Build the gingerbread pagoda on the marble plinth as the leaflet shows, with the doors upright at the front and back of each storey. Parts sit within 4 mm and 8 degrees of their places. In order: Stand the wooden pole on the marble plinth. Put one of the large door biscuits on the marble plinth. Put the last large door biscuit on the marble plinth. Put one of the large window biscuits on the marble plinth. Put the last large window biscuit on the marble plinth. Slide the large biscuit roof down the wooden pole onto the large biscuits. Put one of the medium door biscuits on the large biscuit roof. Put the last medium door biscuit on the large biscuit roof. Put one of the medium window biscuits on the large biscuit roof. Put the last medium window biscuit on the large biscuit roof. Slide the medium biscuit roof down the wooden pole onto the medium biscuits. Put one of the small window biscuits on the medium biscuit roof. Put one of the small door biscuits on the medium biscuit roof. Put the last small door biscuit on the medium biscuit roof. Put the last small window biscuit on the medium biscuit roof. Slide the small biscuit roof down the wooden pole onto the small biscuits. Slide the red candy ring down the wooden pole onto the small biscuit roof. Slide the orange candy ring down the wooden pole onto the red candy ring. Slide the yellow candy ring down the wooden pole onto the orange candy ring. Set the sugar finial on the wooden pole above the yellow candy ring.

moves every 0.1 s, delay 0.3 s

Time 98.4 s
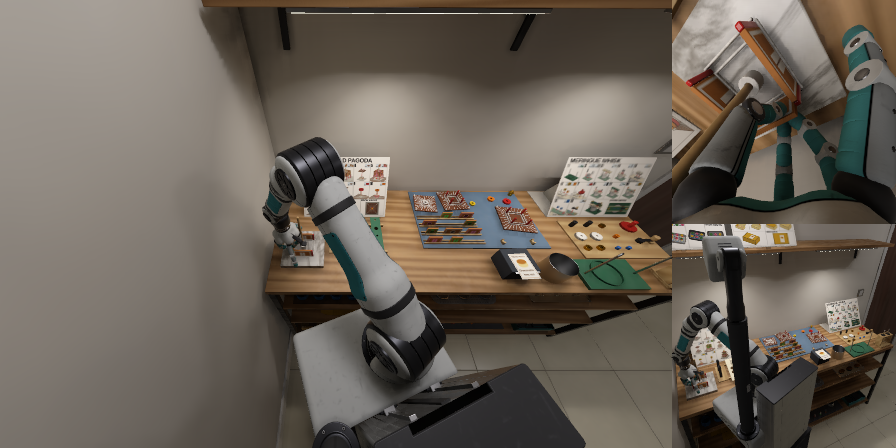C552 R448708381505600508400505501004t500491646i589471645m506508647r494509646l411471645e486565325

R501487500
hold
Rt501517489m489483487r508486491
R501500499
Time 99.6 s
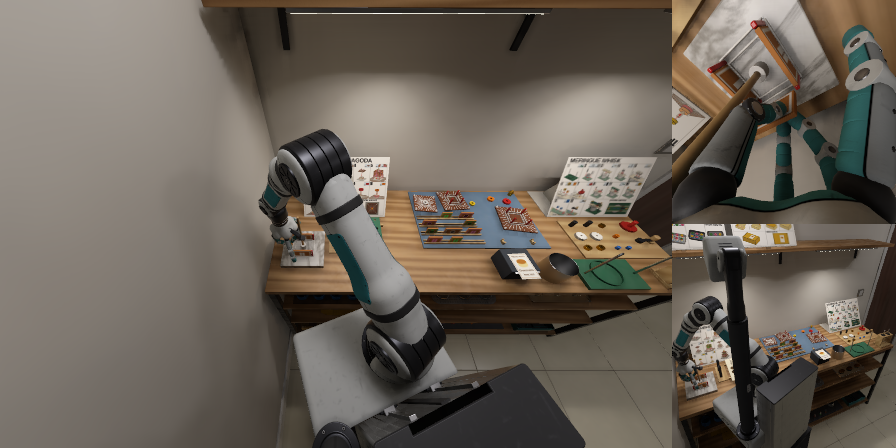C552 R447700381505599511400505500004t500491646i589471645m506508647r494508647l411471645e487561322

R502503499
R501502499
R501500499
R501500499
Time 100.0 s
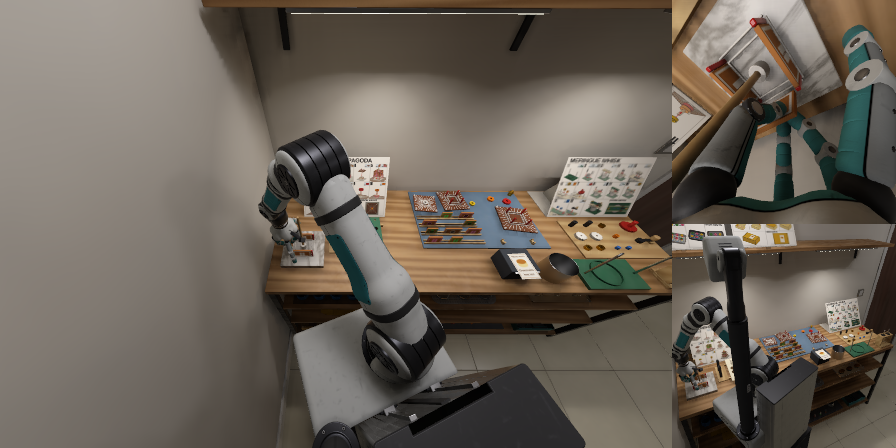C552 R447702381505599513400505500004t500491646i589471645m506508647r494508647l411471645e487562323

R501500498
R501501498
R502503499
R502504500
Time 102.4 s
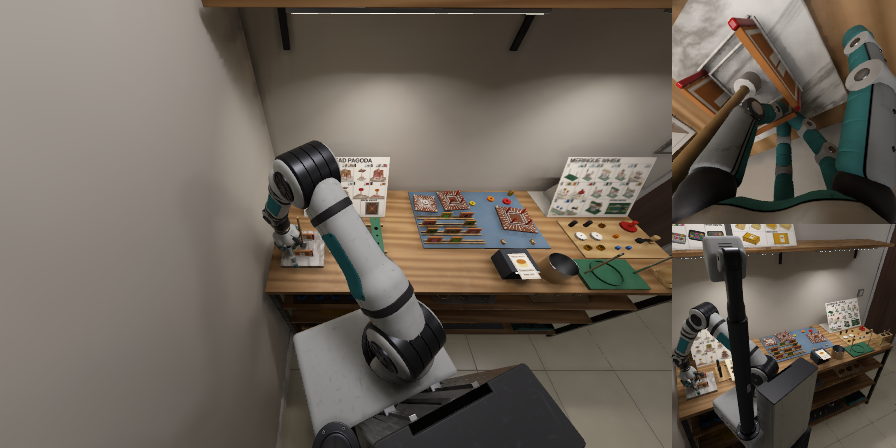C552 R447713381505600508400505500003t500491646i589471645m506508646r494508646l411471645e484570328

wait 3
Rt500509494m495491494r505493495
Rt500500499m500499500r500499500
Rt500499500m500501500r500501500
Rm500501500r500501500
Rm500501499r499501499
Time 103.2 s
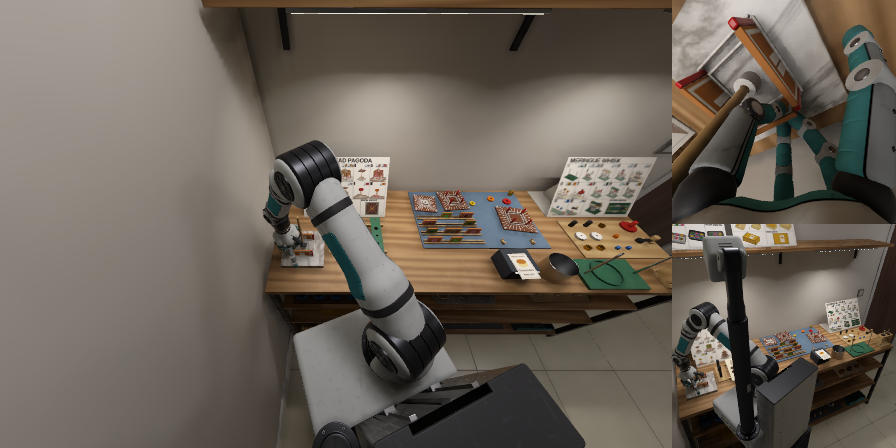C552 R447713381505600508400505500004t500490646i589471645m506508647r494508647l411471645e484569328

Rt500500499m501501499
Rt500495500i502499499m503503500r498503500l498500499
Rt500492500i512496493m504505500r497504500l489496494
Ri513496492l484495491
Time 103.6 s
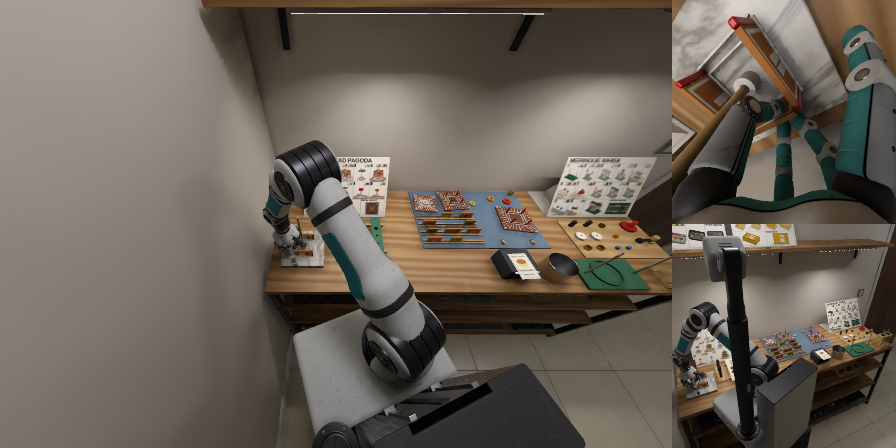C552 R447713381505600508400505500008t500489647i589471645m507510647r493510647l411471645e484569328

Rt500497500i513496492l487496492
Ri511496493m500501500l488496491
Rt500501500i508497494l491497493
Ri507498494
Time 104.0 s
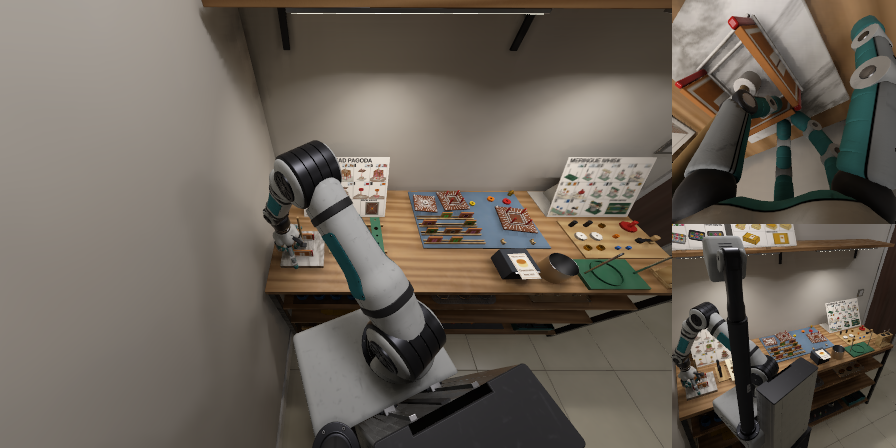C552 R447713381505600508400505500018t500482646i597468640m510514646r490513646l401468640e484570328

Ri504499496l497499497
Ri504499497
Rl498499498
Ri504499496l497499497
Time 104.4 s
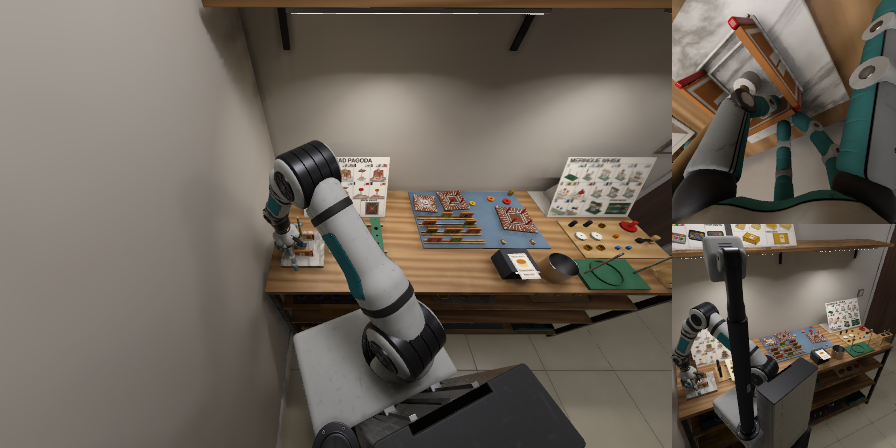C552 R447713381505600508400505500020t500482646i608465634m511515647r489514647l389464631e484569328

R501492499t500499500r500501500
R500481499i502499498
R498469499500501500500
R494461497500503499500
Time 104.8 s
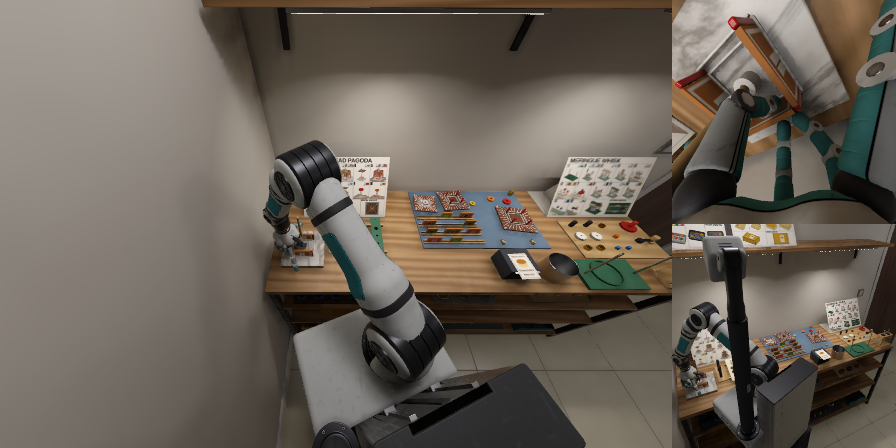C552 R447713381505600508400505500020t500482646i611464631m510515647r489514647l388464630e484569328

R495453492500504499500
R502445486500504500500
R515443482500505500500
R528446481499506500500
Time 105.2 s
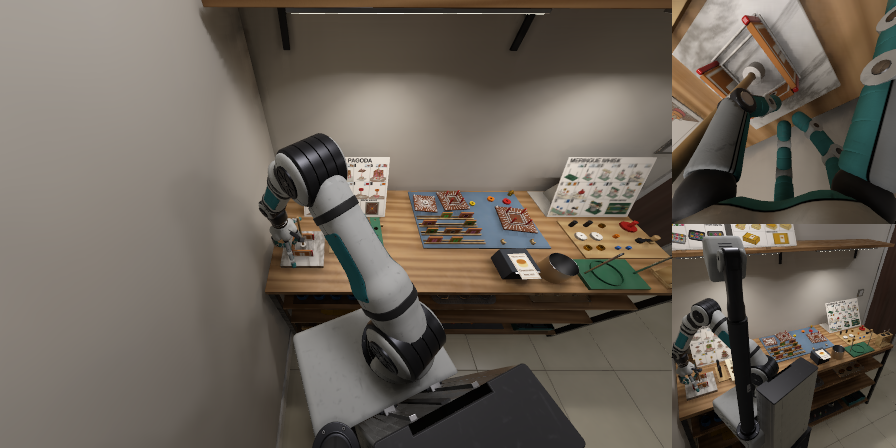C552 R445699380506599508400506503021t500481646i613463629m510515646r489515647l388464630e488560321

R541457486499508500500
R554472494499511499500
R563487501499514499500
R565496506500516499500
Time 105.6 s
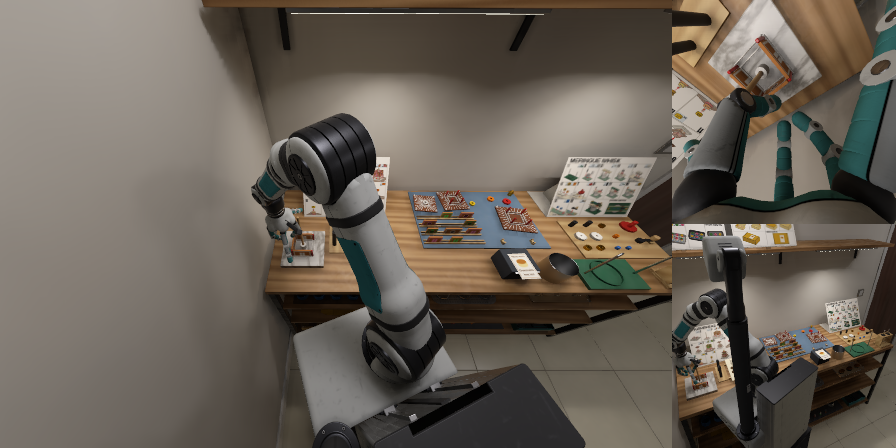C552 R452676373506600508401505510021t500481646i613463629m510515646r489515647l388464630e501546308

R565503509500517499500
R565507511500517499500
R564510512500517500500
R564512513500517500500
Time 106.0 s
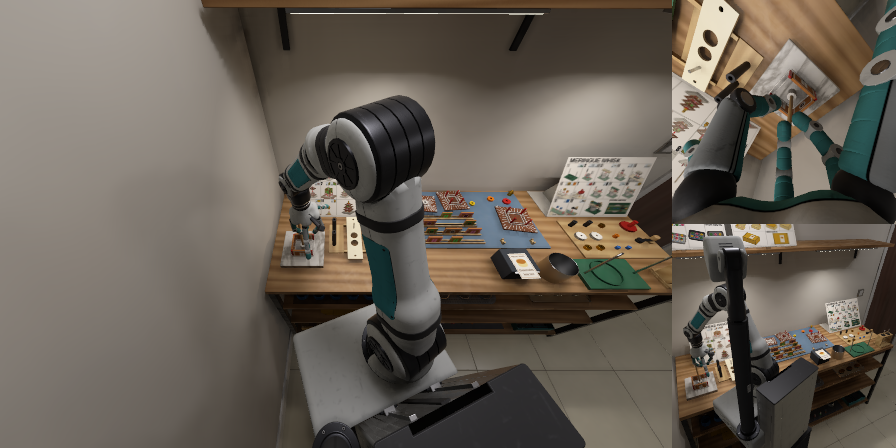C552 R478671374508600506405506531021t500481646i613463629m510515646r489515647l388464630e512541305

R564513514500518499500
R564513514500518499500
R563513514500517499500
R563513514501517499500
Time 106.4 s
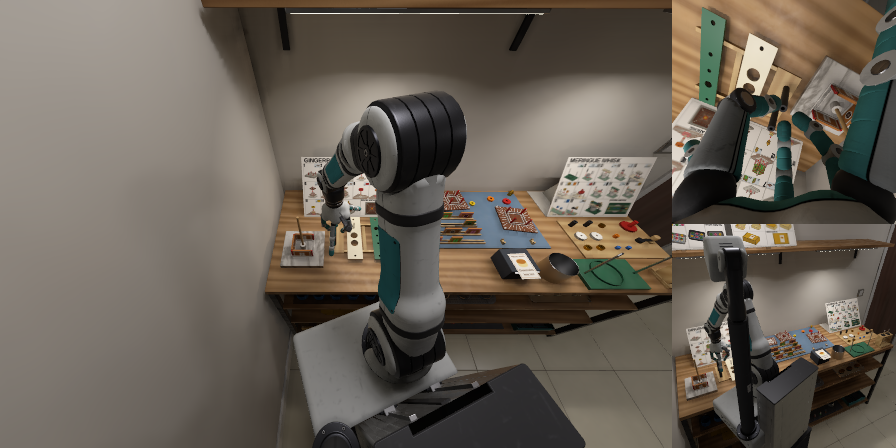C552 R504676380509600503416506554021t500481646i613463629m510515646r489515647l388464630e520541310

R563514514501517499500
R563514514500517499500
R563514515500516499500
R563514515501515499500
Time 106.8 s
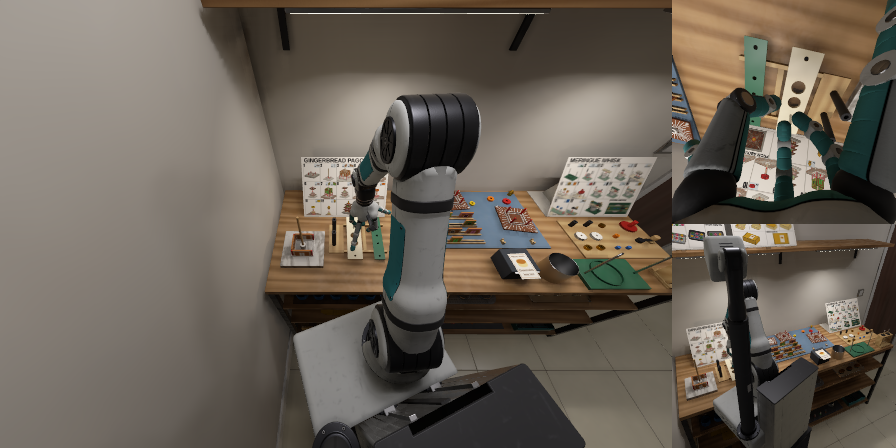C552 R527681385509600501430506571021t500481646i613463629m510515646r489515647l388464630e526544315

R562514514501515499500
R562514515500514499500
R561514515500513499500
R559514514500513499500
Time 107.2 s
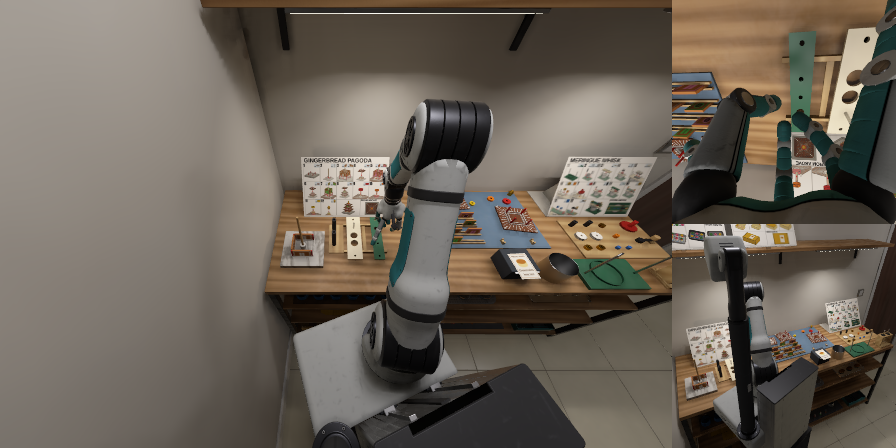C552 R557688392509600498451506587021t500481646i613463629m510515646r489515647l388464630e540551326

R556513513500512499500
R553512513501511499500
R551511512501510499500
R549511511500510499500
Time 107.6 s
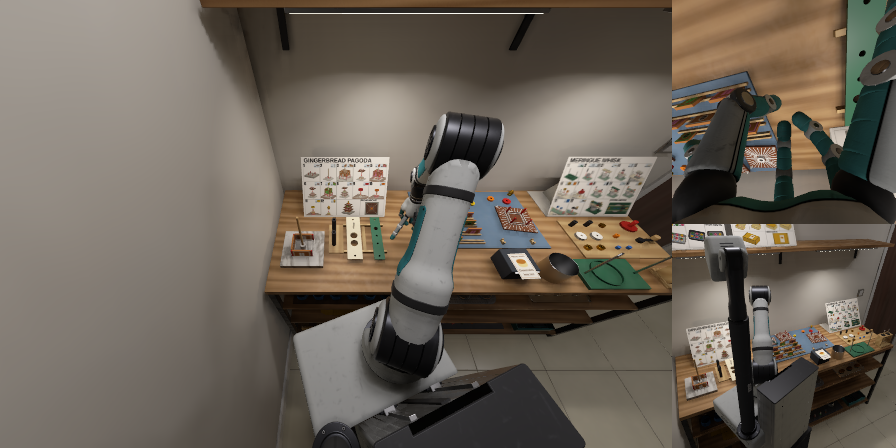C552 R579693397509599496467507594021t500481646i613463629m510515646r489515647l388464630e550559332

R546511510500509499500
R544510510501508499500
R542509509501508499500
R540509508500508499500
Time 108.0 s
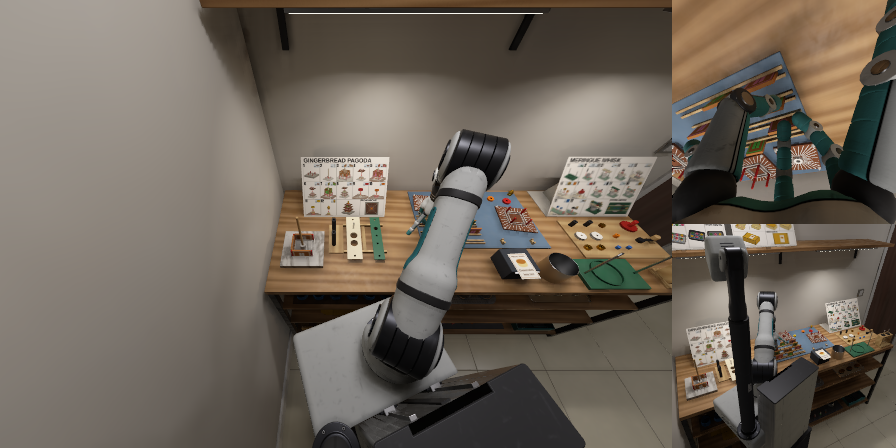C552 R604699403508599494484508598021t500481646i613463629m510515646r489515647l388464630e564573338

R537508508500507499500
R534507507500506499500
R524505504501504499500
R511502501501502499500
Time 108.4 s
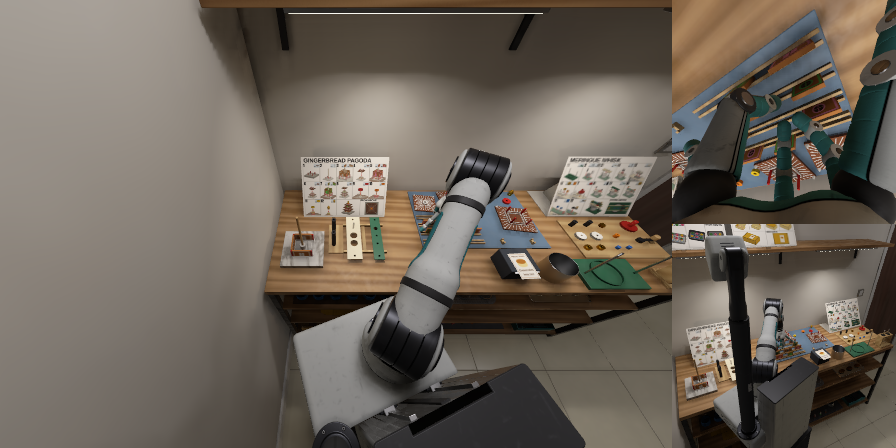C552 R622704407508599493496508600021t500481646i613463629m510515646r489515647l388464630e572586341

hold
R499498499500500500500
hold
hold
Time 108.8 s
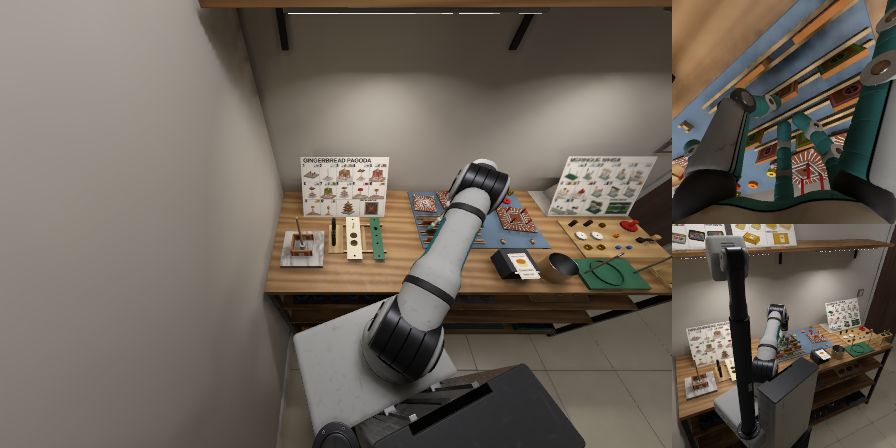C552 R630706409508599493501507600021t500481646i613463629m510515646r489515647l388464630e575591341

R499510498
R498521498
R499524498500499500500
R499519499
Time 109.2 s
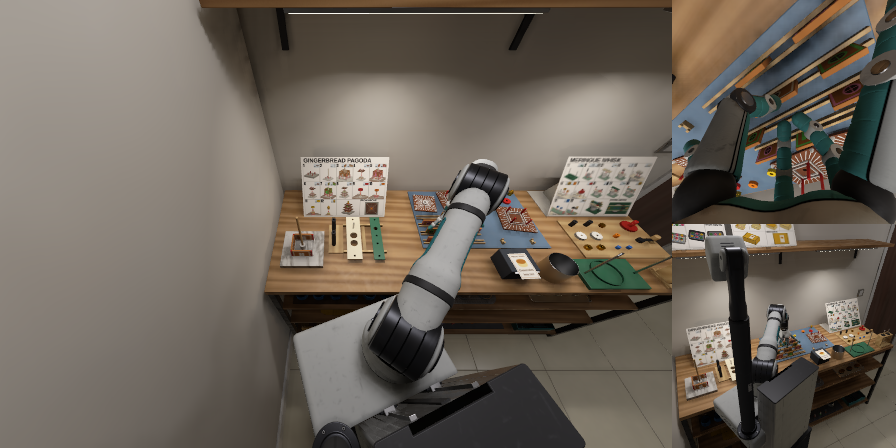C552 R630706410508599493501507600021t500481646i613463629m510515646r489515647l388464630e576592342

R499511498
hold
hold
hold
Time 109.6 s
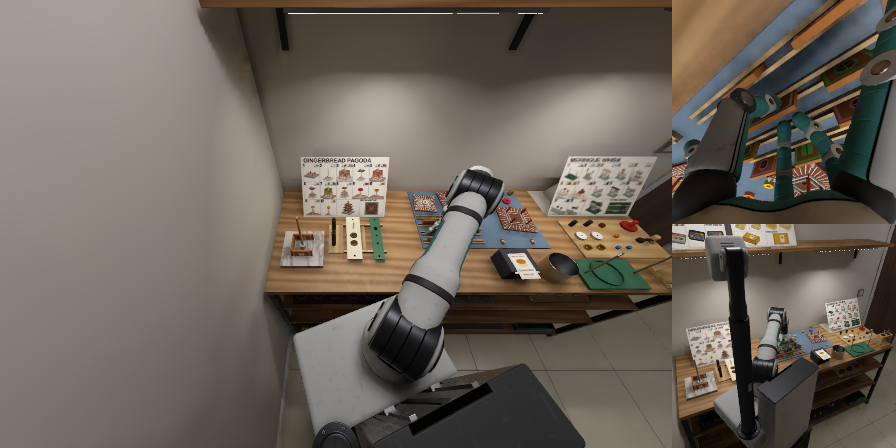C552 R630716409508599492500508600021t500481646i613463629m510515646r489515647l388464630e576598343

R500499499
hold
Rt500503500m498497500r502497500l499500499
Rt500505500m497496500r503496500
Rm497496500r503496500
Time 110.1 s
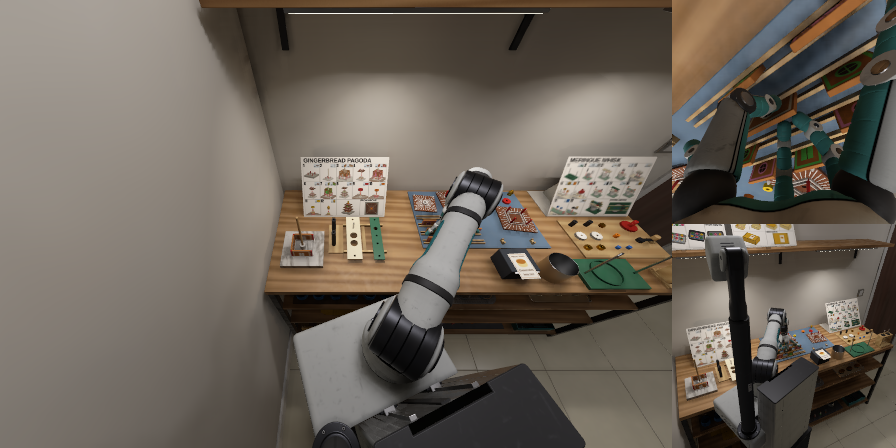C552 R630716409508599493500507600021t500481646i613463629m510515646r489515647l388464630e577598343

Rt500505500m497496500r503495500
Rt500505500m497496500r503495500
Rt500505500m497495500r503495500
Rt500501500m496495499r504494500
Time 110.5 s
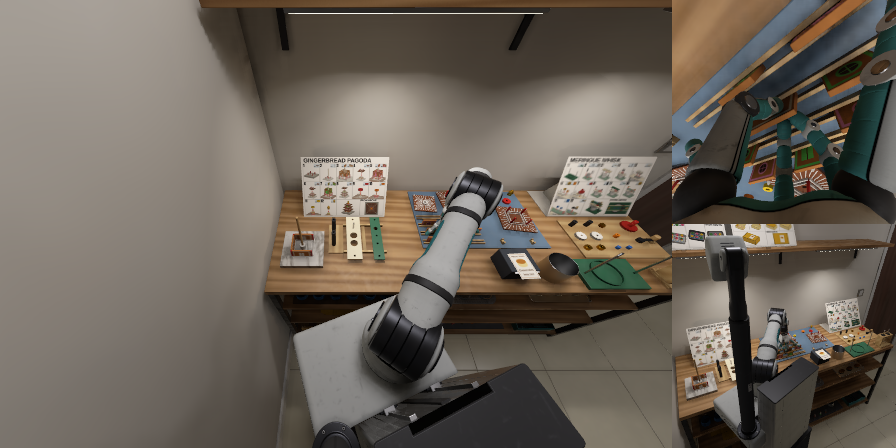C552 R630716409508599493500507600013t500485646i613463629m508512647r492512647l390464631e577598343

Rt500504497i499500501m497496497r504496497
Rt500512492i496501503m493492493r507491492l501500500
Rt500519488i494502505m490487489r510487488l503501503
Rt500519487i494502505m489486488r511486488l506502505
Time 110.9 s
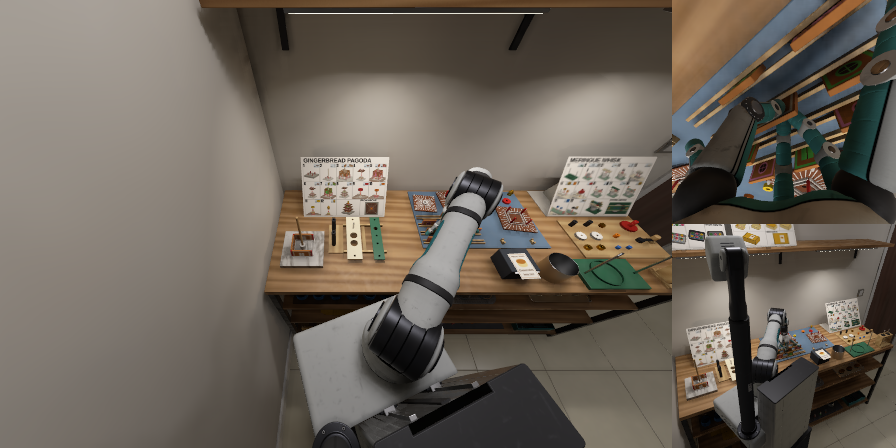C552 R630716409508599493500507600006t500488648i613463629m507508648r493508649l390464632e577598343

Ri494502505l505502504
Rt500518488i494502505l505502504
Ri494502505l505502503
Ri494502504l504501503
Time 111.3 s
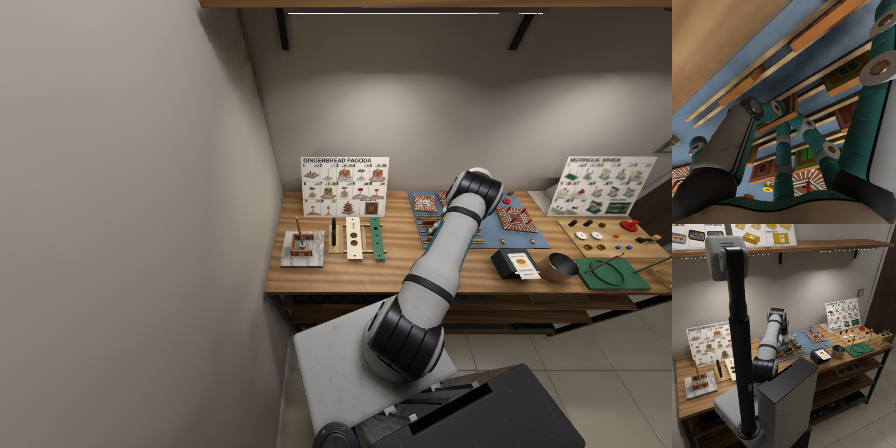C552 R630716409508599493500507600003t500490646i607465634m506507646r494507647l395466636e577598343

Ri494502504l503501502
Ri495502503r510487489l504501502
R498498498i495502503l501500501
Rl502501501
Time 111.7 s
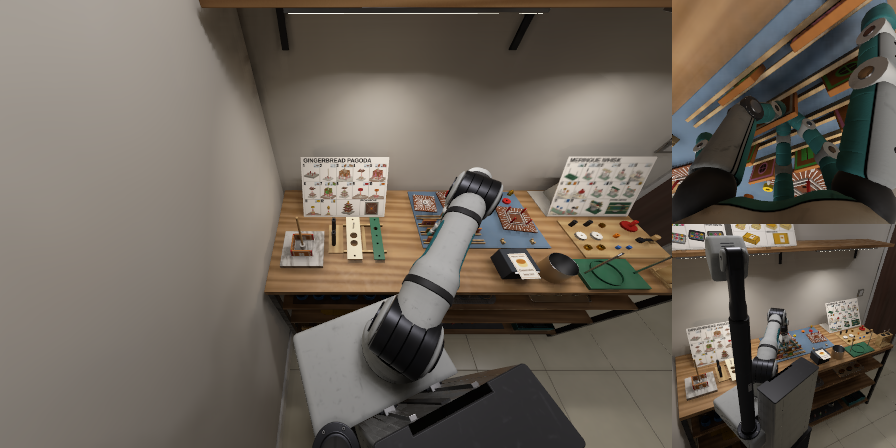C552 R630716409508599493500507600003t500490646i599467640m506507646r494507647l400468640e577598343

Ri496501502r510487490l503501501
Rl502500501
Ri497501501l503501501
R499498499i497501501l504501502
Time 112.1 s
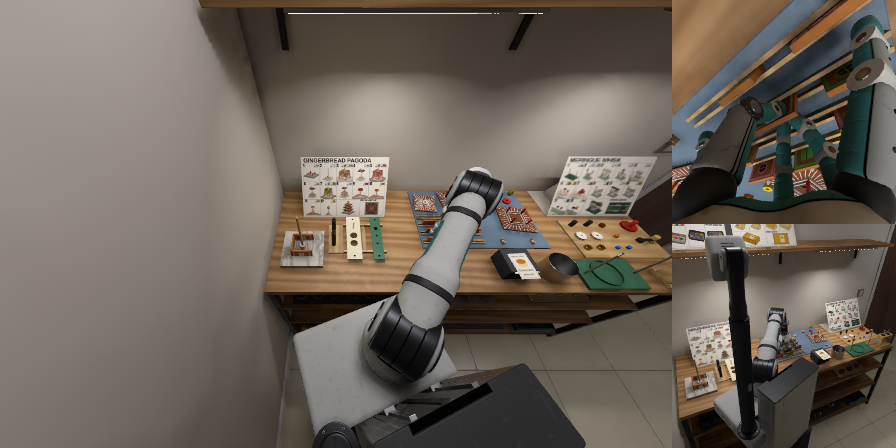C552 R630716409508599493500507600003t500490646i595469643m506507646r494507647l402468641e576597343

R499490499
R498480499501501499500t500518488i498501501l504501502
R495469498501505500500
R488460497501510500500
R473455496501515500500
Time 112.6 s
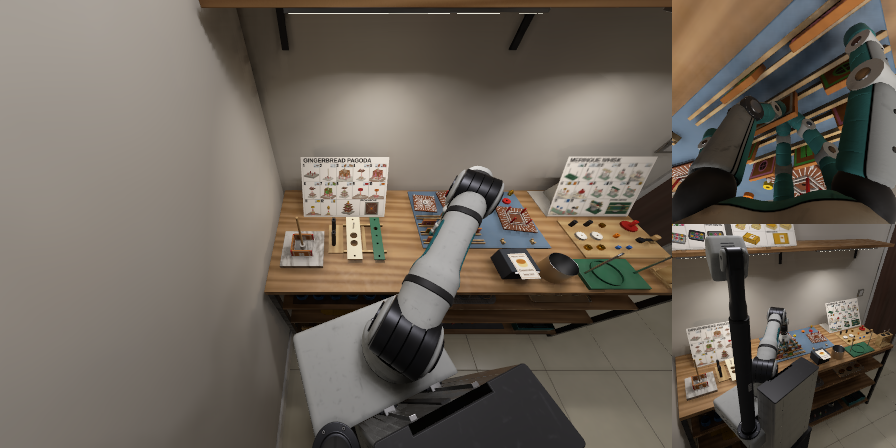C553 R629712409509599493501507600003t500490646i590471645m506507646r494507647l409470644e576594342

R457455494502517501500
R446462492502517501500
R440469492502517501500
R437475492501516501500
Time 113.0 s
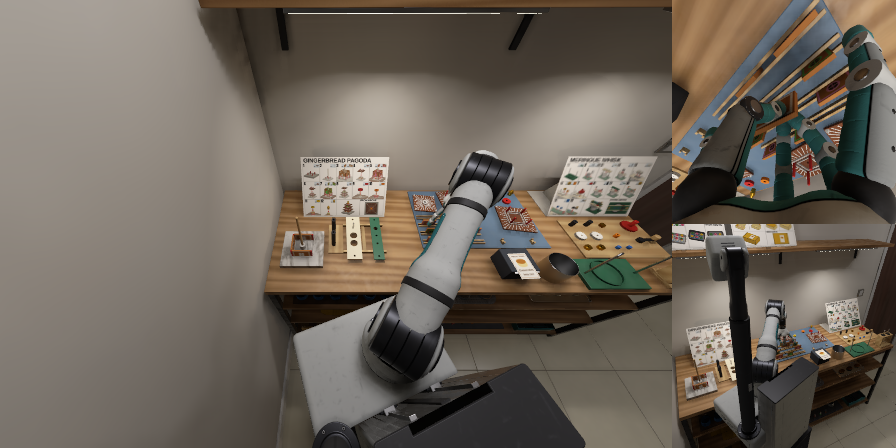C552 R619695408507600494520505598003t500490646i589471645m506507646r494507647l410471645e569578338

R436478491501516502500
R435482491501517502500
R434485491500517502500
R434489491500516502500
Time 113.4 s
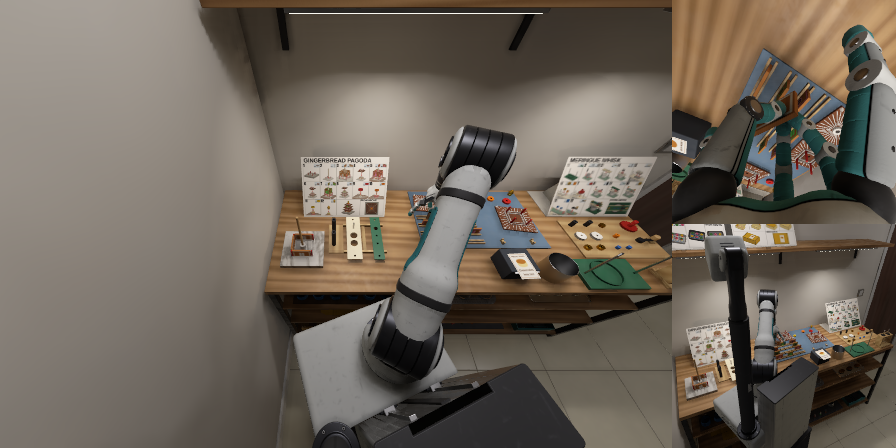C552 R596685405506600495540502592003t500490646i589471645m506507646r494507647l411471645e559565334

R434491491500516502500m490485489r510488491
R433492491500516502500
R433493492499516502500
R433494492499516502500
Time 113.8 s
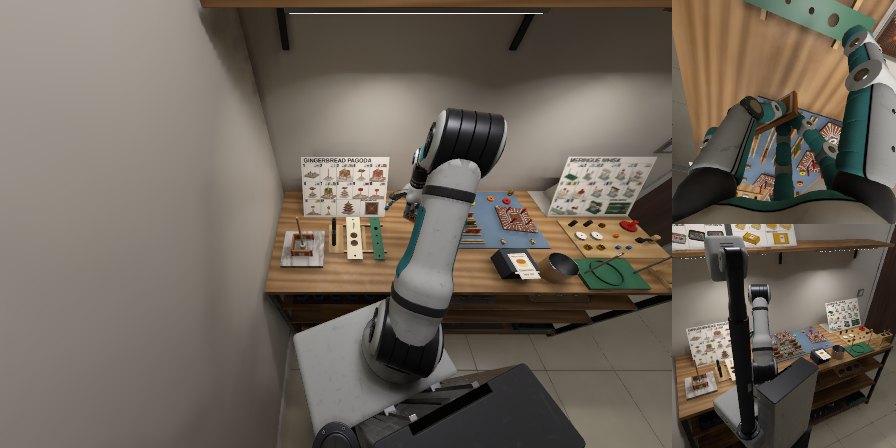C552 R565679401502600495563502577003t500490646i589471645m506507646r494507647l411471645e543553327

R433495492499516502500
R434496491498515502500
R434498492498515501500
R436502493498516501500
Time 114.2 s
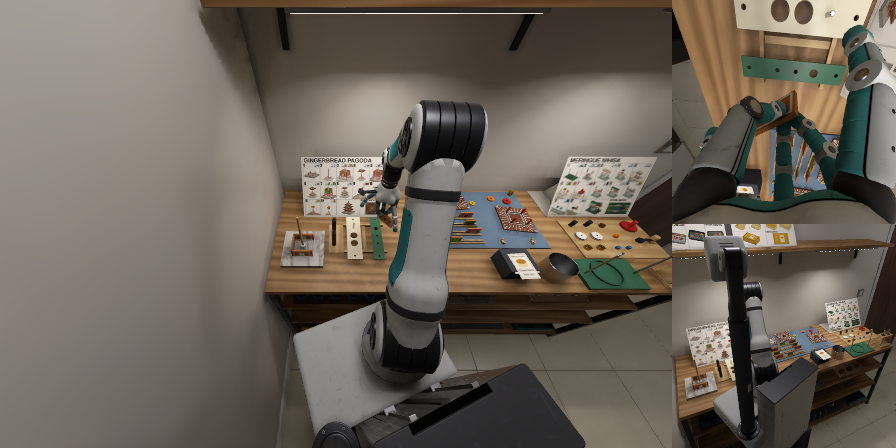C552 R537677398499600494580504560003t500490646i589471645m506507646r494508647l411471645e532549323

R439506493498516501500
R445511494497515501500
R451515495497514501500
R456519496498513500500
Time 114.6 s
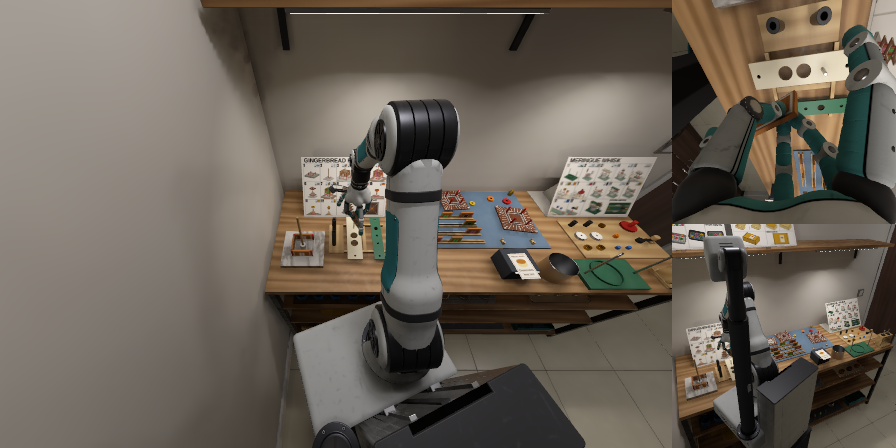C552 R509677395497600491591506540003t500490646i589471645m506507646r494508647l411471645e522549323

R460521497498512500500
R465522497498511500500
R469522497498511500500
R471521497499510500500t500519487m489485487r509488491
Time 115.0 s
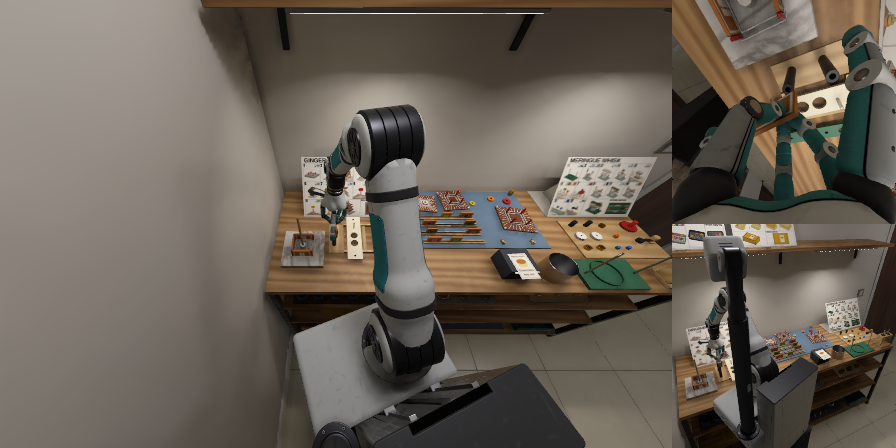C552 R489685393496599488597506521003t500490646i589471645m506507646r494508647l411471645e513554328

R473521498499509500500
R477520498499509499500
R481518498499508499500
R489510499499505500500
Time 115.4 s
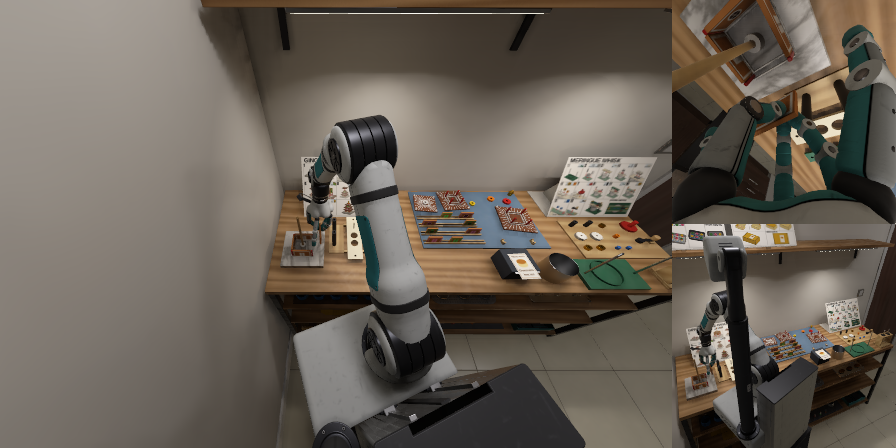C552 R476695393495599486600506506003t500490646i589471645m506507646r494508647l411471645e506561333

hold
hold
hold
R501499499
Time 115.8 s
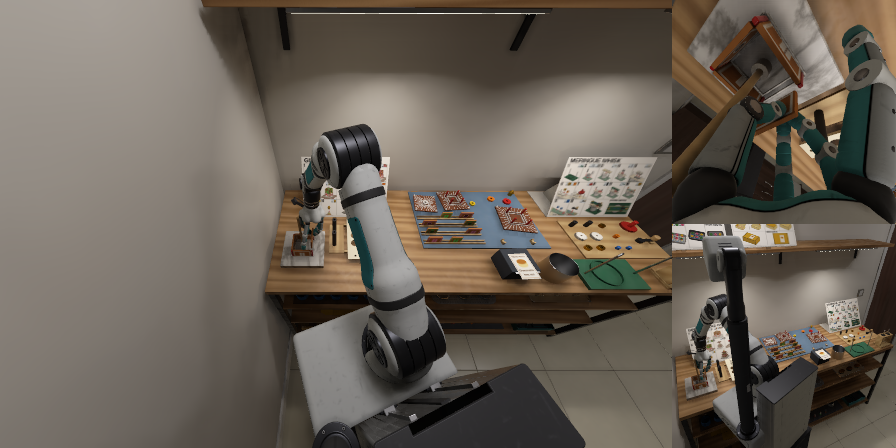C552 R471700392495599485600504498003t500490646i589471645m506507646r494508647l411471645e503565335

hold
hold
R502499500
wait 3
R501501500m490485488r508489492
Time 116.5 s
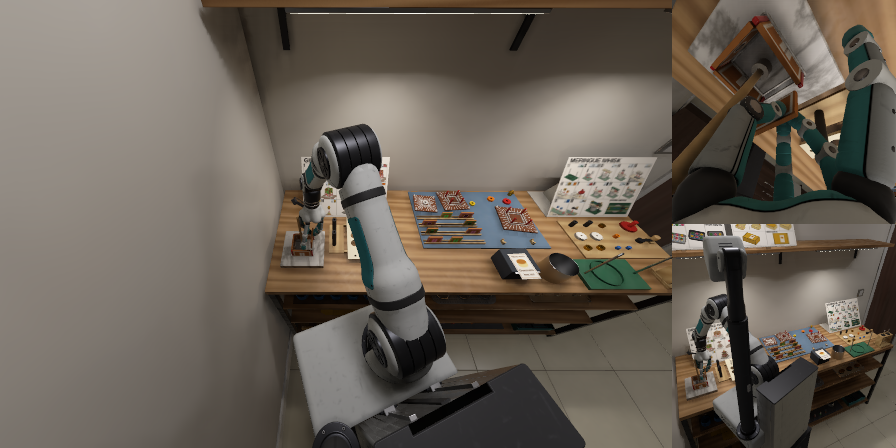C552 R471700392495599485600505498003t500490646i589471645m506507646r494508647l411471645e503565336

R501503500
R500504500499499501500
R500504500
R501503499
R501502499
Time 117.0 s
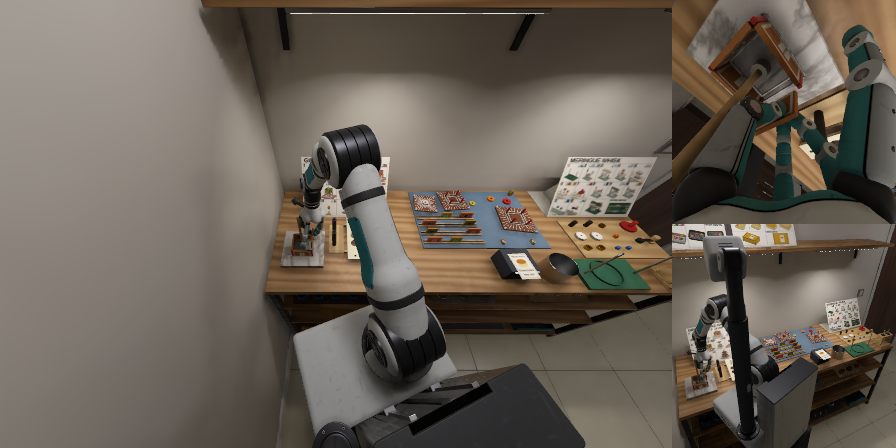C552 R471701392495599485600505498003t500490646i589471645m506507646r494508647l411471645e502566337

hold
R501500500
R502500501
R502502500
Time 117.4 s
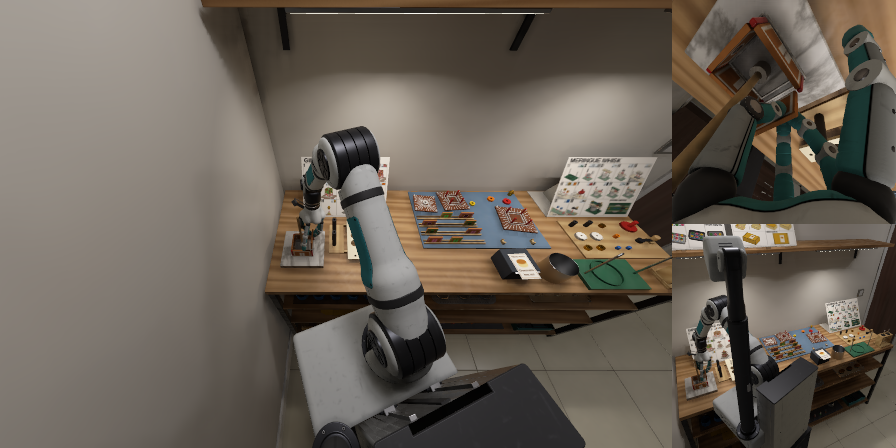C552 R471703392495599484600505499003t500490646i589471645m506507646r494508647l411471645e502567337

R501503499
R501504499501500500500
R501504499
R501505498502500500500
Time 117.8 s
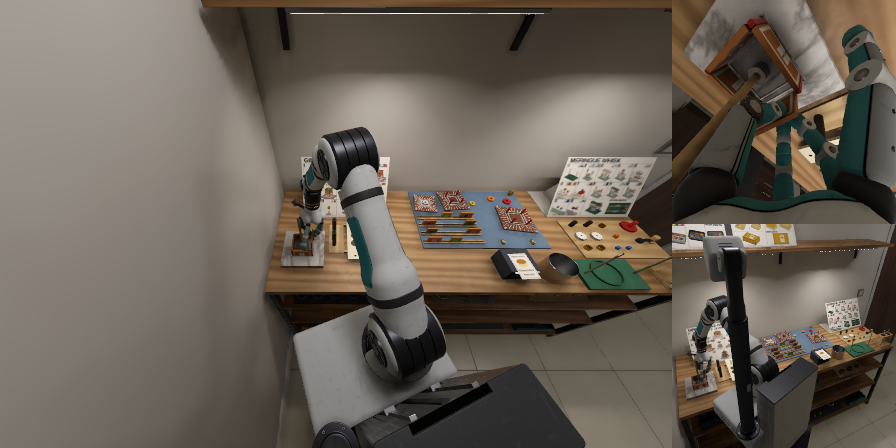C552 R471703393495599484600505499003t500490646i589471645m506507646r494508647l411471645e502568338

R501505499
R501504499
R501504499501500500500
R502505499
